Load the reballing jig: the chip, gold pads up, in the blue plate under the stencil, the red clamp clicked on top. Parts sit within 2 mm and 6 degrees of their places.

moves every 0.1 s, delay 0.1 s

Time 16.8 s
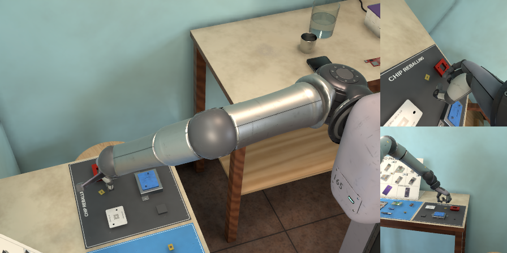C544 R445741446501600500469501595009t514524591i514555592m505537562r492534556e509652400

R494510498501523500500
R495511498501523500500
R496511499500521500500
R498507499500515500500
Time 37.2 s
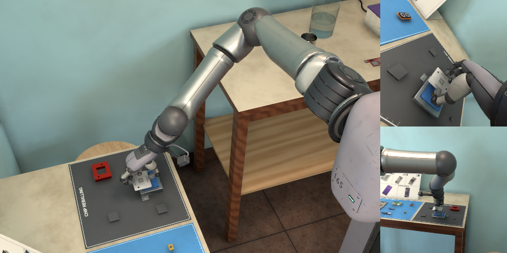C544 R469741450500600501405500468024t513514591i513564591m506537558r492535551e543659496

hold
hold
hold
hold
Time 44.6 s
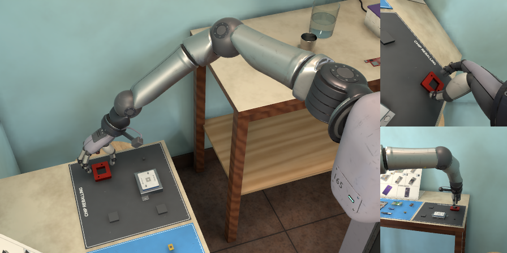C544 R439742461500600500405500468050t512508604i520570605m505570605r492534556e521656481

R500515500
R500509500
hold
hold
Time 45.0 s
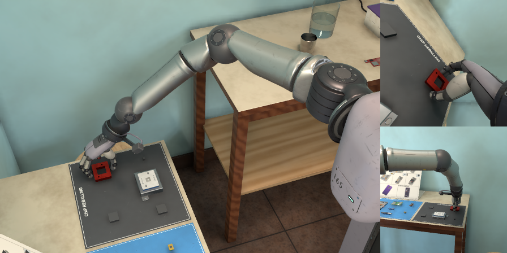C544 R439746461500600501405500468050t512508604i520570605m505570605r492534556e520658480

hold
Rt500505500i500496500m500496500
Ri500495500m500495500
Rt500505500m500495500
Rt500504500i500495500m500495500
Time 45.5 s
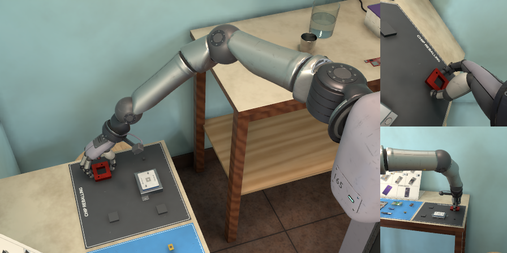C544 R439746461500600501405500468042t513512605i520566605m505566605r492534556e520658480

Rt500501500i500499500m500500501
Rt500505500i500498500m500499500r500500499
Rt501508499m500498499r500500497
Rt501509499i500496500m500496499
R501498499
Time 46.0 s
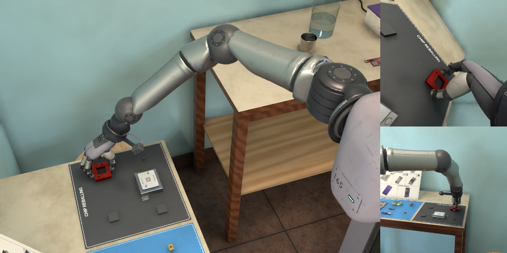C544 R439746461500600501405500468040t513513605i520566606m505566605r492534553e520658480

R502490499t500507499i500495499r500500498
R505481498r500500498
R518477494r500500498
R534479489e522477520
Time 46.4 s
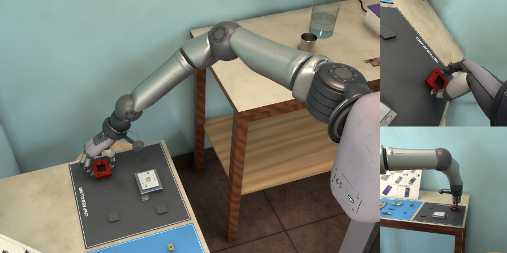C544 R441742461500600501405500468040t513513604i520565605m506566605r492534551e522655482

R549487485r500501498e533483527
R557493483e544502533
R559498482
R555500481
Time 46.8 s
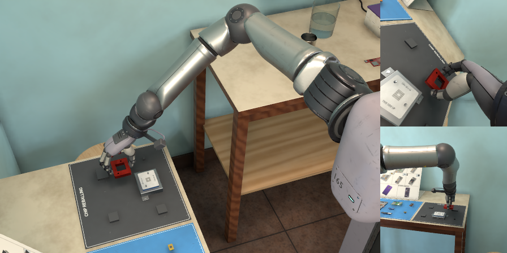C544 R458739457500600501405500468040t512513604i520565605m506566605r492535549e536653492

R544502484t501508499r500501499
R531504488500500500500
R517504493
hold
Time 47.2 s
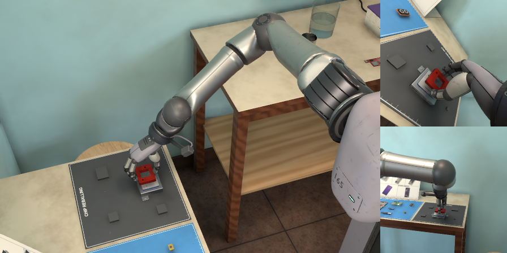C544 R471740452500600500405500469040t513513604i520565605m506566605r492536548e548663498

hold
hold
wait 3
R500500499
hold
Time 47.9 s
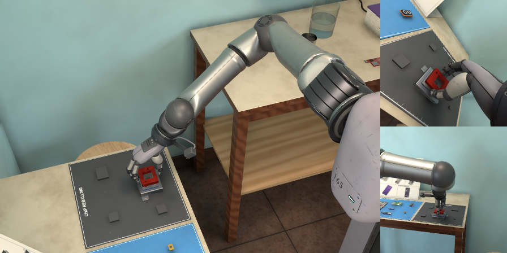C544 R471740452500600500405500468040t513513604i520565605m506566605r492536548e549663498

hold
R500500500
hold
hold
hold
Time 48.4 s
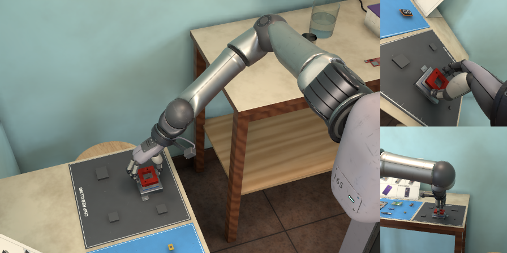C544 R471740452500600500405500468040t513513604i520565605m506566605r492536548e548663498

R500500499501500500500
R500501498502500501500
R501502498503500501500
R501502498
R501502499
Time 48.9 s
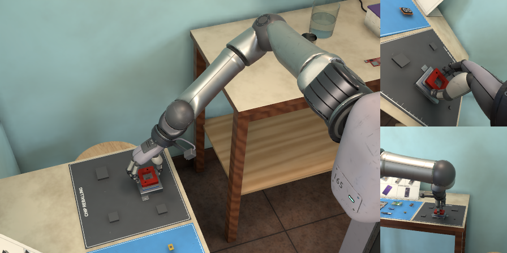C544 R471741452499600502405500468040t513513604i520565605m506566605r492536548e547662498

hold
R500502500
R500502499
hold
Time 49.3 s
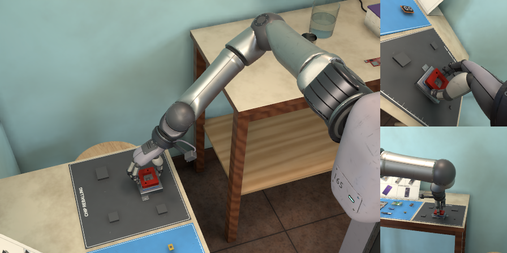C544 R471742452499600503405500468040t513513604i520565605m506566605r492536548e546662497

hold
hold
Rt501511499i499495500m500494499
R500501500t502521496i499489499m500489497r500500501
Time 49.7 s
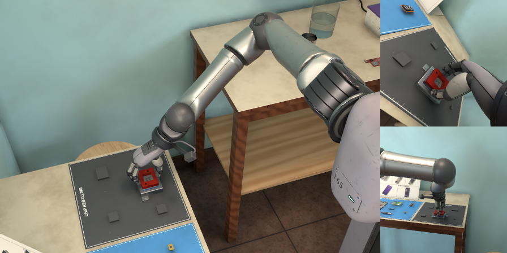C544 R471742452499600503405500468040t513513604i520565605m506565605r492536548e546661497

Rt503532491i498483497m499484495
R501503499t503534489i498483496m499483494r500500499
R501503499t504535488i498482495m499483494
R501504499
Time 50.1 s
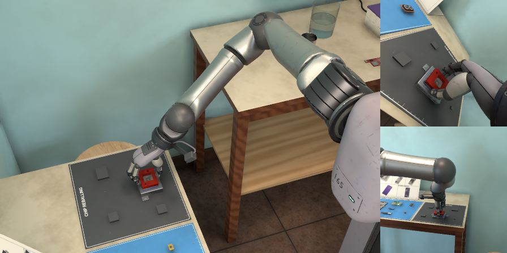C544 R471743452499600503405500468038t513514604i519564605m505564605r492536548e545661497

R500504500t504535488i499482496
R501505500
R501505500
hold
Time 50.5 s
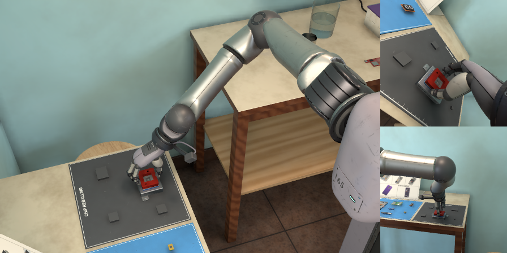C544 R471743452499600503405500468038t513514604i519564605m505564605r492536548e544660497

R501505500
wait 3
R501504500t503530491i499486497m500486496r500501499
R501502500t503526493i499488498m500488497
R501500500t502524494i499489498m500489497
R501499500t502522496i499490499m500490498
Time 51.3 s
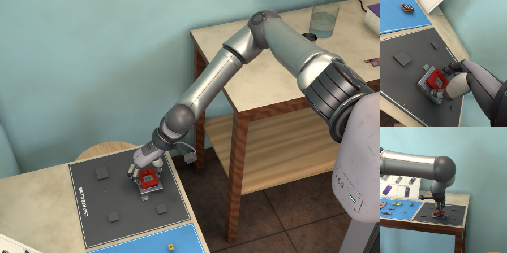C544 R471743452499600503405500468038t513513604i519564605m505564605r492537547e545660497

R501498500t502517497i500492499m500492498
R501497499t501516497i500492499m500493498
R501497499
hold
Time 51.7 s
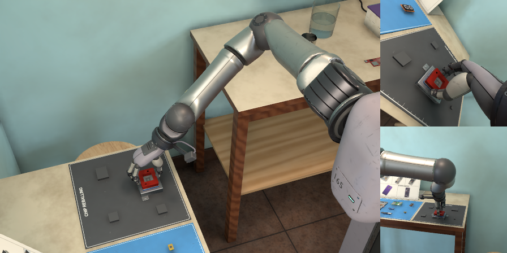C544 R471743452500600503405500468039t513513604i520565606m506565605r492537547e546662497

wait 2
Rt500508499i500496499m500496499
Rt500501500i500499500m500499500
Rt500499500i500501500m500501500
Rt500497500i500503500m500503500
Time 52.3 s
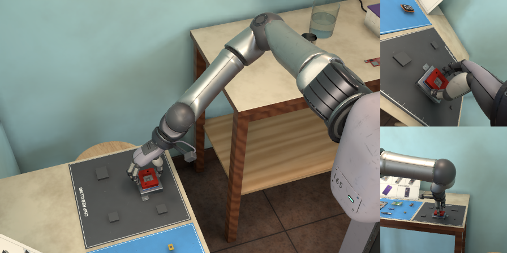C544 R471742452499600503405500468042t513512604i520566606m506566605r492537547e546662497

Rt500496500i500504500m500504500
Rt500495500i500504500m500504500r500499502
Rt500497500r500499504
Rt500499500r500499504
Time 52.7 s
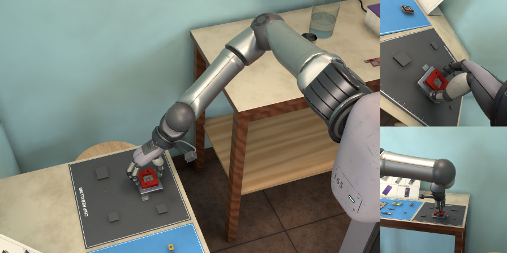C544 R471742452499600503405500468050t513507604i520571606m506570605r492536548e547662497

R500495499r500499505
R500487499m499500500r500499504
R500475499r500499504
R500464500
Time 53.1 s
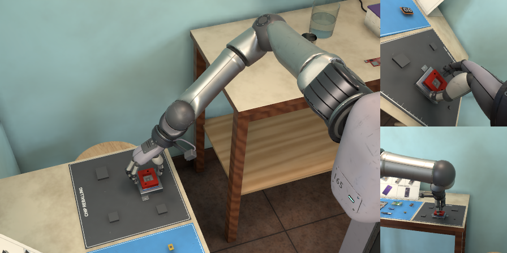C544 R471738452499600503405500469051t513507604i520571606m505571605r492534554e549664498

R501458500
R501460500
R501470500
R500483499
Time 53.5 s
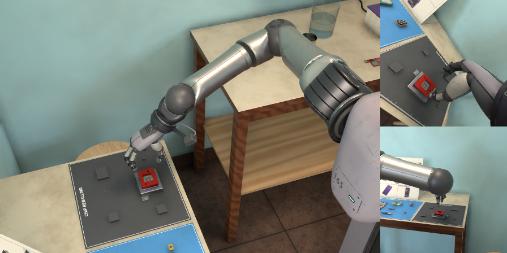C544 R471725452499600503405500468051t513507604i520571606m505571605r492534555e555668499

R500493499
hold
hold
hold
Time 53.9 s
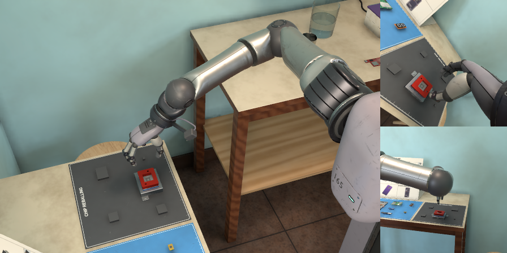C544 R471724452499600503405500468051t513507604i520571606m505571605r492534555e556668499

hold
hold
hold
hold
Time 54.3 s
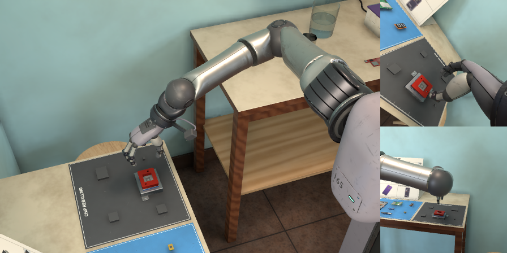C544 R471724452499600503405500468051t513507604i520571606m505571605r492534555e555668499

hold
hold
hold
hold
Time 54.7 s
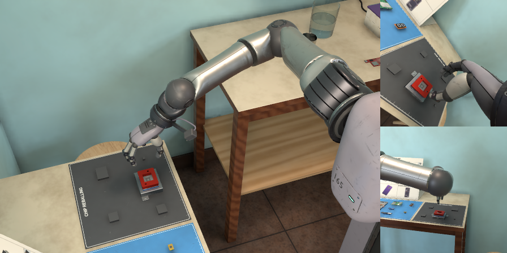C544 R471724452499600503405500468051t513507604i520571606m505571605r492534555e555668499

done
